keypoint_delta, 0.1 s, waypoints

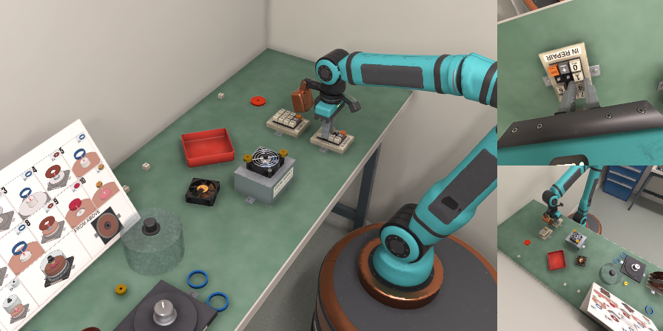R 232 971 1294, 0 100 0, -54 0 -84, 16. Base. Camera 1817, 0 65 76, 100 1 0

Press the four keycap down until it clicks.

R501501500496500496502500505 B500500500
